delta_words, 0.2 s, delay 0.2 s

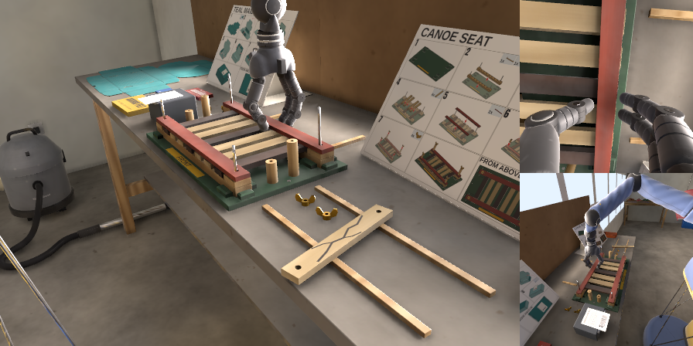R 8 361 1039, -1 100 0, 86 1 51, 41, tips 0 -32 176, 15 31 178, -15 31 178. Base. Camera 1244, -3 43 90, 100 8 0

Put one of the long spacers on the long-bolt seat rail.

R left 4 up 41 away 4 ccw 5 open 1t500500500i500501500m500500500 B500500500
